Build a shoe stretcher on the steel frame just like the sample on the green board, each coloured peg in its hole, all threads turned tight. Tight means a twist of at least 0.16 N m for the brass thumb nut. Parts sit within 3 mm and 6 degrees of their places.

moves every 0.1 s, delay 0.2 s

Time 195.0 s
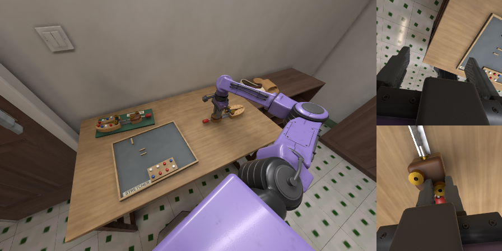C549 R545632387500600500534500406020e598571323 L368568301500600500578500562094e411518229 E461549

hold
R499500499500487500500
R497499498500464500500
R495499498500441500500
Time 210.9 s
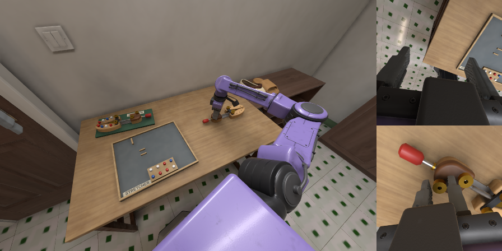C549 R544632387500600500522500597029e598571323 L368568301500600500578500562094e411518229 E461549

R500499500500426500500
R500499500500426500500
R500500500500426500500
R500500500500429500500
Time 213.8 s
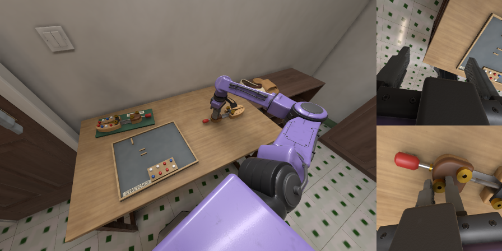C549 R544632387500600500576500564022e598571323 L368568301500600500578500562094e411518229 E461549

R500502500500574500500
R500502500500570500500
R500502500500564500500
R500502500500554500500
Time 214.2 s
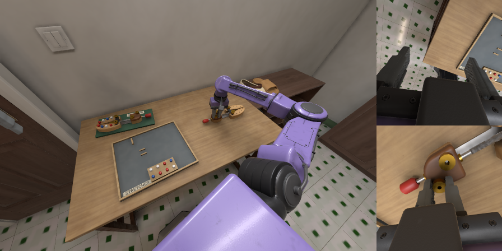C549 R544632387500600500599500487022e598571323 L368568301500600500578500562094e411518229 E461549

R500502500500542500500
R500502500500529500500
R500502500500516500500
hold
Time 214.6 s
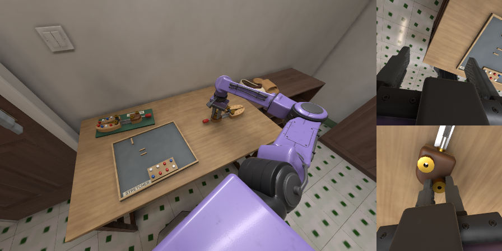C549 R544632387500600500575500434022e598571323 L368568301500600500578500562094e411518229 E461549

hold
R500502500500501500500
hold
hold
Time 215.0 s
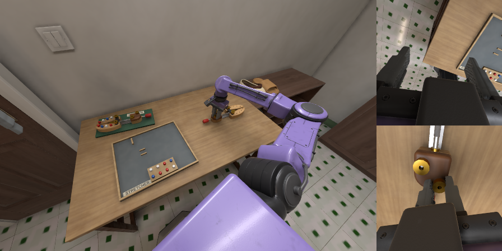C549 R544632387500600500568500427022e598572323 L368568301500600500578500562094e411518229 E461549

R500500500
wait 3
R500500500500500500510
R500500500500500500507
hold
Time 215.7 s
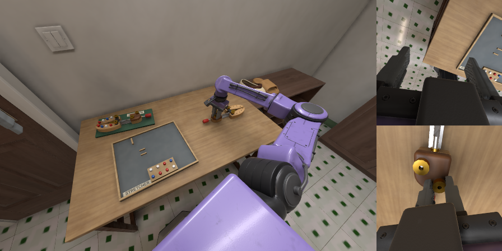C549 R544632387500600500568500427027e598572323 L368568301500600500578500562094e411518229 E461549

hold
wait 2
R500491500
R499483498500499500500
R489479489500494500500
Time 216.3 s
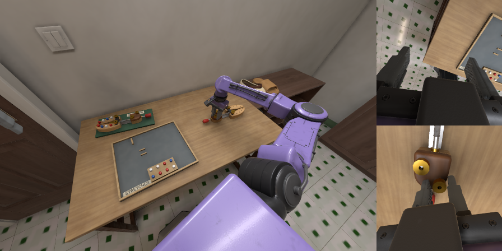C549 R544632387500600500568500427029e598572323 L368568301500600500578500562094e411518229 E461549

R478482477500486500500
R463488462500472500500
R453494451500458500500
R448497446500448500500
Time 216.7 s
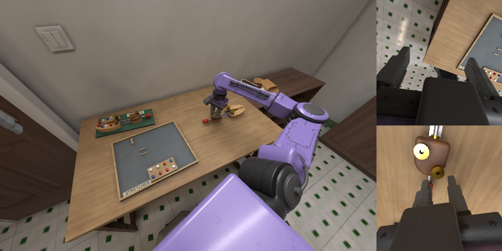C549 R538626381500600500577500436029e598572322 L368568301500600500578500562094e411518229 E461549

R448499446500444500500
R450500448499442500500
R452500449499442500500
R453500450499442500500
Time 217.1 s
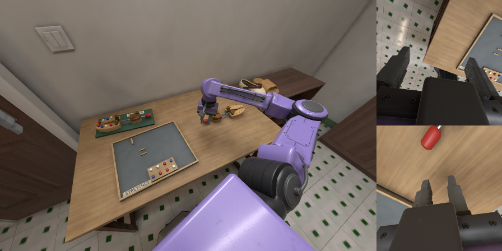C549 R521625364500600501600500491029e596568325 L368568301500600500578500562094e411518229 E461549

R454500450500442500500
R454500451500442500500
R453500451500441500500e462476521
R452501450499442500500
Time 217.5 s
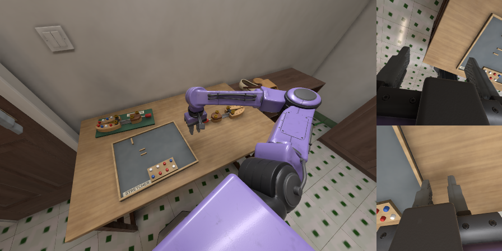C549 R506625348501600501585499553029e587560331 L368568301500600500578500562094e411518229 E461549

R451501449499442501500
R449501447499442501500
R448501446499443501500e437483516
R450505448499448500500e435489514
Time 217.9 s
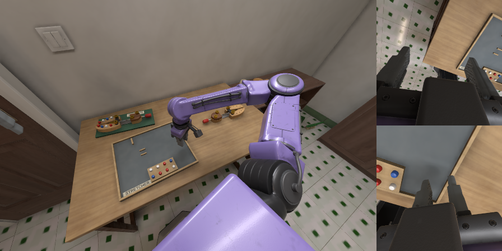C549 R490626332501600501535499594029e572552338 L368568301500600500578500562094e411518229 E461549

R456510454499457500500e440498511
R468515466499472501500
R479517478
R489514489
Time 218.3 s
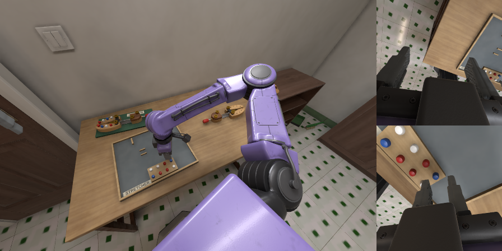C549 R476628317501600500484500599029e552549342 L368568301500600500578500562094e411518229 E461549

R495510496
hold
hold
hold
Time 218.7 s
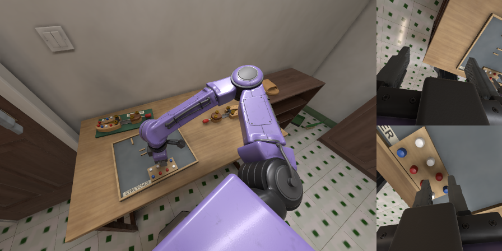C549 R473632314500600500480500598029e548551343 L368568301500600500578500562094e411518229 E461549

hold
R500506500500498500493
R500512500500496500500
R500517499500495500500
R500517499500496500500
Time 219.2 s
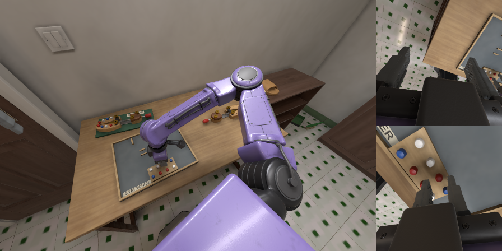C549 R473633314500600500479500598022e547552343 L368568301500600500578500562094e411518229 E461549

R500513499
R500508500
hold
hold
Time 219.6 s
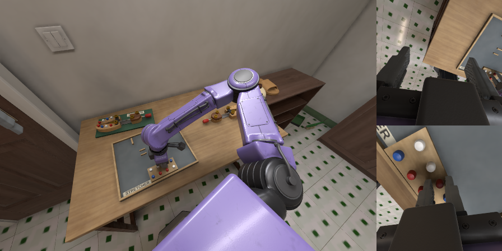C549 R473638314500600500475500597022e546554343 L368568301500600500578500562094e411518229 E461549

hold
R500500500500500500478
hold
hold
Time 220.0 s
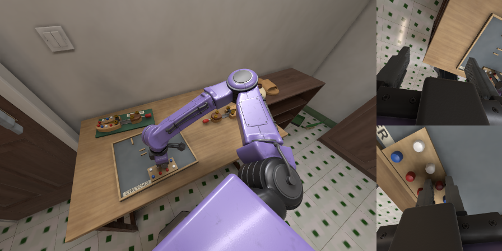C549 R473638314500600500475500597017e546554344 L368568301500600500578500562094e411518229 E461549

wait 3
R500492500
R502482501e507494498
R510464509e524488496
R522453519e541488493
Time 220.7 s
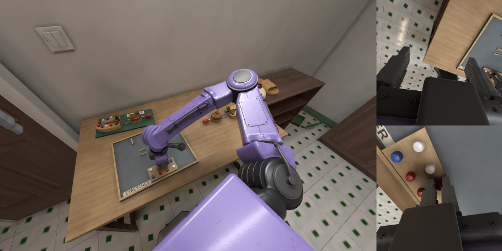C549 R473638314500600500475500597012e547553343 L368568301500600500578500562094e411518229 E461549

R538457533e561496490
R552472544e573509486
R560487552500499499500e577523482
R564496555
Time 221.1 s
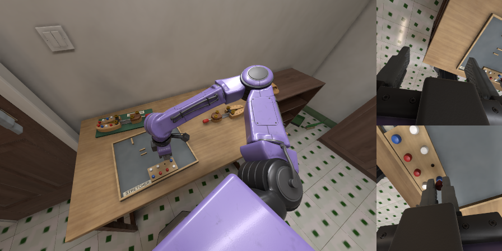C549 R481624321499600500475500597012e564551341 L368568301500600500578500562094e411518229 E461549

R564499556
R565501555
R565501555
R565501555500499499500
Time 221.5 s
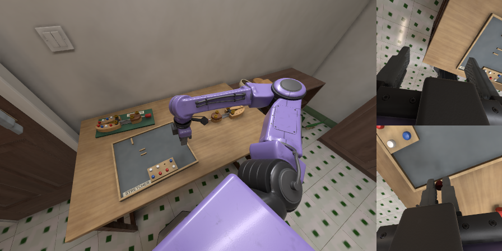C549 R501622338499600500474500597012e587562332 L368568301500600500578500562094e411518229 E461549

R565501556
R565501556
R566501556
R566501556
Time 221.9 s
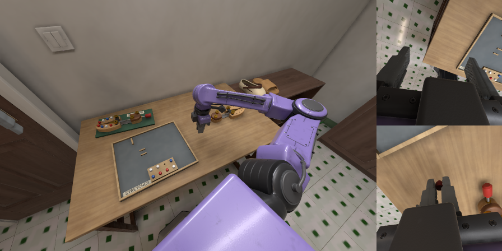C549 R521622356499600499473500596012e599572321 L368568301500600500578500562094e411518229 E461549

R566501556501499499500
R565500556
R565500556
R565500556
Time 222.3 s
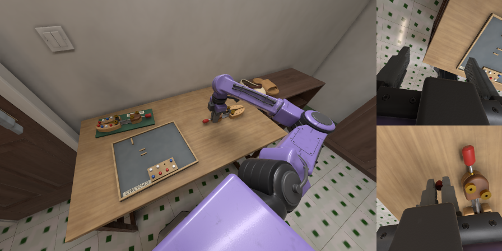C549 R542622374499600499472500596012e603577316 L368568301500600500578500562094e411518229 E461549

R566500556
R566500556501499499500
R565501556
R564502555
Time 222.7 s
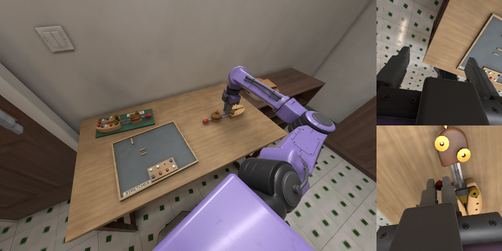C549 R563622392499600499472501596012e602575319 L368568301500600500578500562094e411518229 E461549

R558506550
R551510544
R536514532
R523516521
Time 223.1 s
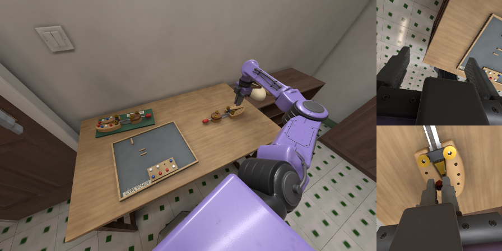C549 R583624409499600498471501596012e593567327 L368568301500600500578500562094e411518229 E461549

R512514510
R506510504
hold
hold
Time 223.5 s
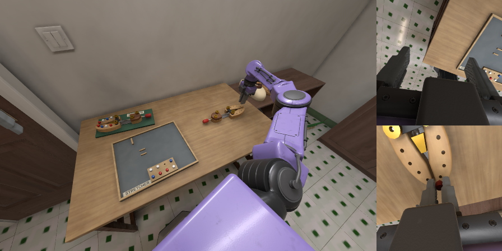C549 R591629415500600500471500596012e587565332 L368568301500600500578500562094e411518228 E461549

hold
R499500500
R499502500
R499504500
R500506500500501500500
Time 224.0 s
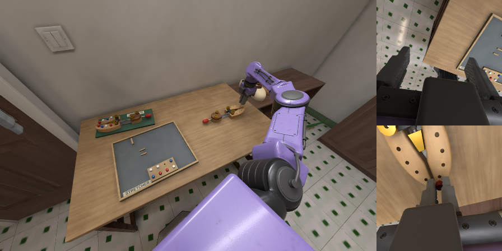C549 R591630416500600500471500596012e587566332 L368568301500600500578500562094e411518229 E461549

R500506501
R500506500
R499506500
R499506500
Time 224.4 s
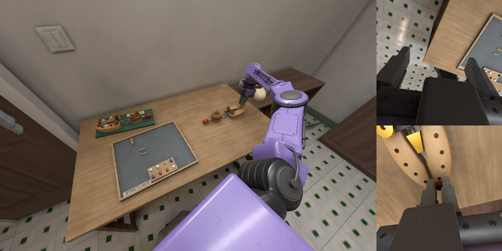C549 R591632416500600500472500596012e586566333 L368568301500600500578500562094e411518229 E461549

R500506500
R500506500
R500506500
R500507500
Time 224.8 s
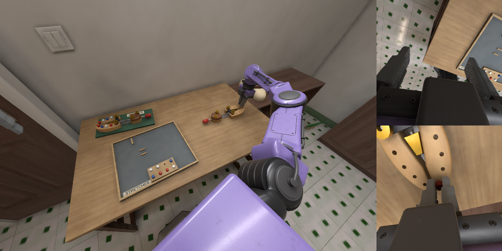C549 R591634416500600500472500596012e586566333 L368568301500600500578500562094e411518229 E461549

R500506500
hold
hold
hold
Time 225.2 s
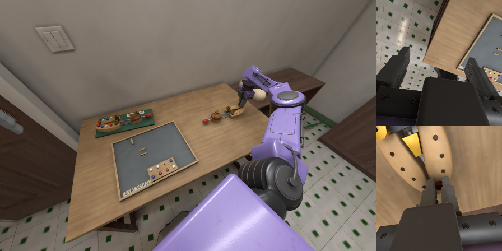C549 R591636416500600500472500596012e586567333 L368568301500600500578500562094e411518229 E461549

R500501500500500500510
hold
hold
hold
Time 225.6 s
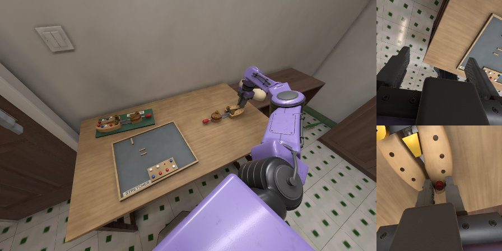C549 R591636416500600500472500596022e586567333 L368568301500600500578500562094e411518229 E461549

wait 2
R500490500
R498480498
R490473490500501500500
R480472479
R464479465500503500500
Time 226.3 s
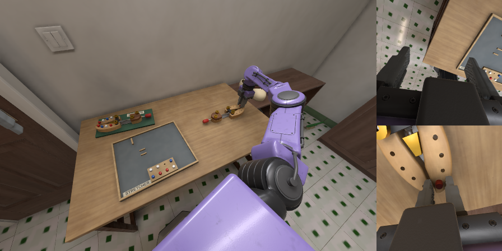C549 R591632416500600500472500596022e588566332 L368568301500600500578500562094e411518228 E461549

R451487453500504500500
R442494445500505500500
R439497441499505500500e524526472
R438498440499505500500
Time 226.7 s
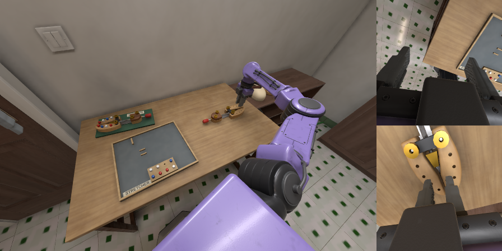C549 R579626405500600501475499597022e599573321 L368568301500600500578500562094e411518229 E461549

R438500439499505500500
R438500439499506500500
R438500439499506501500
R439500438498506501500
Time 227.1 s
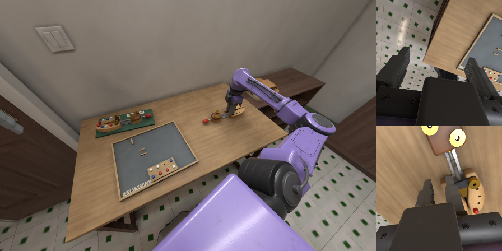C549 R559625386501600502481499598022e604579314 L368568301500600500578500562094e411518229 E461549

R438500438498506501500
R438501438498506500500
R438501439499506500500
R438501439499506501500 L500500500
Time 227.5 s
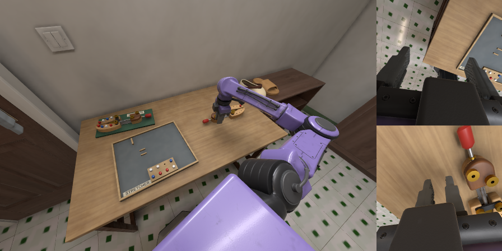C549 R539625366500600501487499599022e604578315 L368568301500600500578500562094e411518229 E461549

R438501439499506501500
R438500438498506501500
R438501438498506501500
R438501438499506501500
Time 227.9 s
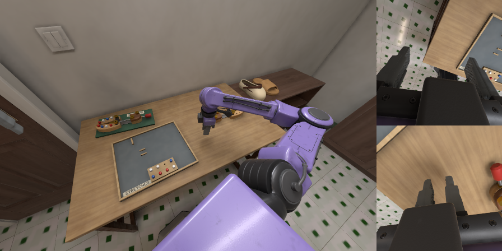C549 R519625347500600501494499600022e597570324 L368568301500600500578500562094e411518229 E461549

R438501438499505501500e436462538
R439501438499505501500
R439502439498505501500
R444506444499504501500
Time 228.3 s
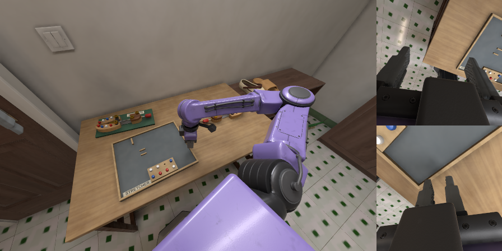C549 R499625328501600501501499600022e578557336 L368568301500600500578500562094e411518229 E461549

R452510451499504501500e426480512
R466515464e444492506
R479517476e463503504
R489515488
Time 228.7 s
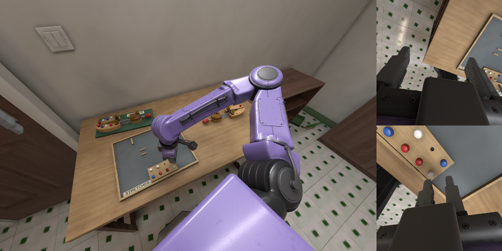C549 R481627311501600501506499600022e553549342 L368568301500600500578500562094e411518229 E461549

R495510495
hold
R499502499499500500500
hold
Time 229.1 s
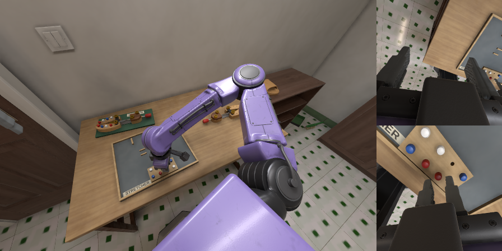C549 R477632307500600501507499600022e548550342 L368568301500600500578500562094e411518229 E461549

hold
hold
R500506500
R500513500
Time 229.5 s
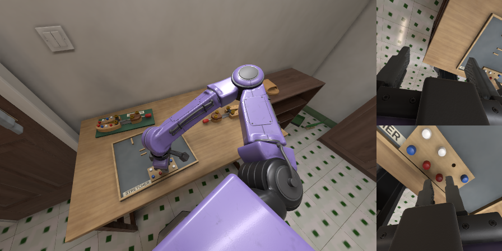C549 R477632307500600500506500600022e548550343 L368568301500600500578500562094e411518229 E461549

R500517500
R500517500
R500512500
R501508500
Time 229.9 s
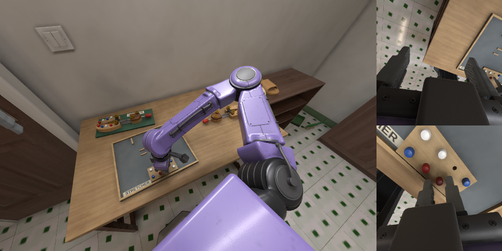C549 R477636307500600500507500600022e547552343 L368568301500600500578500562094e411518229 E461549

hold
hold
hold
R500500499500500500478
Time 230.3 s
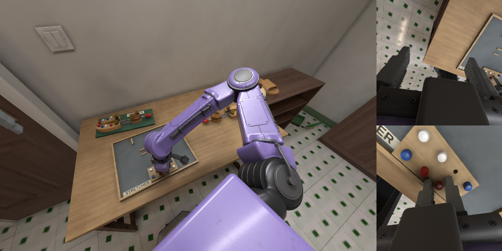C549 R477638307500600500506500600022e546553343 L368568301500600500578500562094e411518229 E461549

hold
hold
hold
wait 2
R500492500
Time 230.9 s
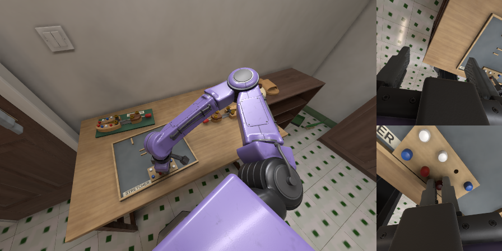C549 R477638306500600500506500600012e546553343 L368568301500600500578500562094e411518229 E461549

R501482502e508494498
R510465509500502500500e525487495
R521453519500504500500e545487492
R538458533500507500500e567496488
R551471545500509500500e580512483
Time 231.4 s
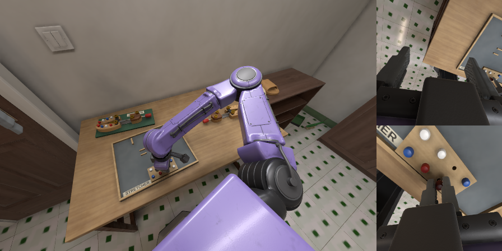C549 R478632308500600500507500600012e553550342 L368568301500600500578500562094e411518229 E461549

R560487552500510499500e585528478
R563496556500511499500e581539471
R563500556500511498500e574545466
R563501556501512498500
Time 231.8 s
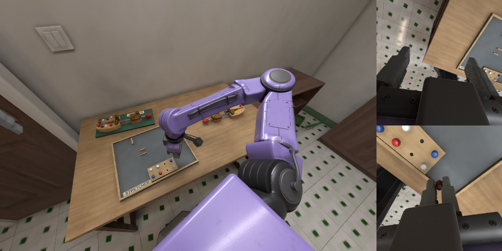C549 R494622322499600500517501599012e580556335 L368568301500600500578500562094e411518229 E461549

R564501556501512498500
R564501556501512499500
R565501556500513499500
R565501556500513499500
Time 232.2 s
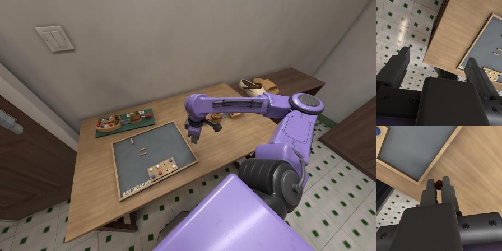C549 R514622340499600500530500596012e599571322 L368568301500600500578500562094e411518229 E461549

R565501556500513498500
R565501557500513498500
R565501557500513498500
R565500557501513499500
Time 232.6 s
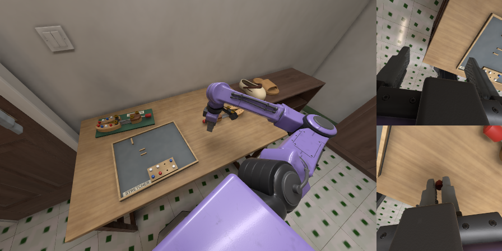C549 R535622358499600499543501590012e605580312 L368568301500600500578500562094e411518229 E461549

R564500556501512499500
R564500556501512499500
R564500557501512499500
R564501557501512499500
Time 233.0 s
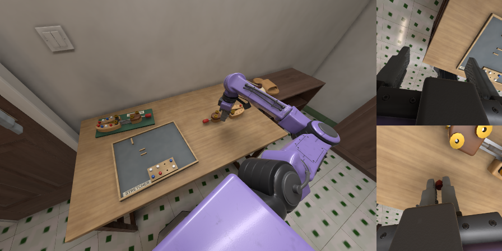C549 R555622376499600499555501584012e606581311 L368568301500600500578500562094e411518229 E461549

R565501557501511499500
R564502555501511499500
R558506550501509499500
R550510543501508499500
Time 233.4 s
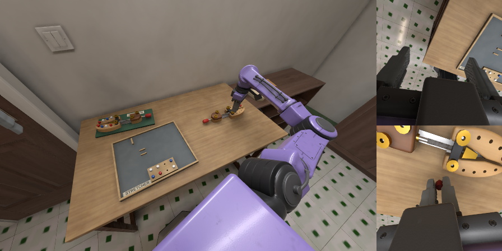C549 R576622394499600499565502576012e603576317 L368568301500600500578500562094e411518229 E461549

R536515531
R523517520
R512514510
R505510504502500499500
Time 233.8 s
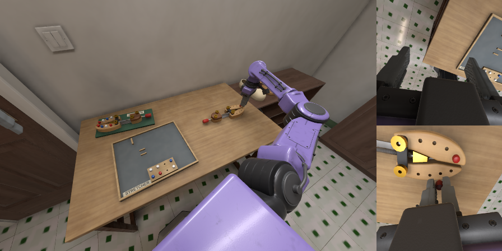C549 R591626407499600498571502570012e596569325 L368568301500600500578500562094e411518229 E461549

hold
hold
hold
hold
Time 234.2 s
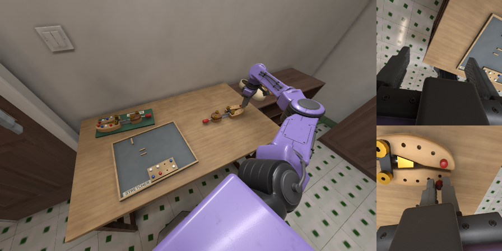C549 R593629409500600500571500570012e596569325 L368568301500600500578500562094e411518229 E461549

R500501500
R500503501
R500505501500499500500
R500506501500498500500
R500506500
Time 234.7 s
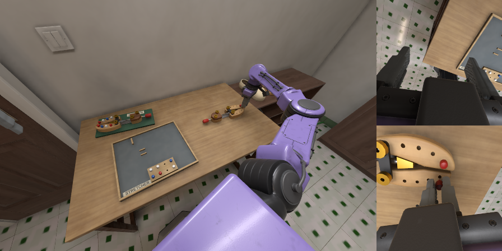C549 R593630409500600500571500570012e595569325 L368568301500600500578500562094e411518229 E461549

R501506500
R501506500
R501507500
R500506500
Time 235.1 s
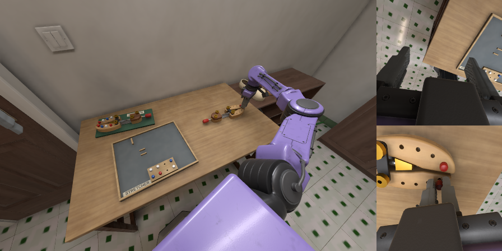C549 R593632409500600500570500571012e595569326 L368568301500600500578500562094e411518229 E461549

R499506500
R500506500
R500506500
R500505500
